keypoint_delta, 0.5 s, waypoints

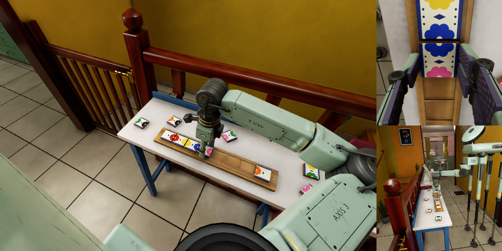R 63 533 370, 0 100 0, 44 0 90, 48. Base. Camera 571, 0 74 67, 100 0 0

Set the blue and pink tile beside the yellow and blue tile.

R500503500504500505498500495
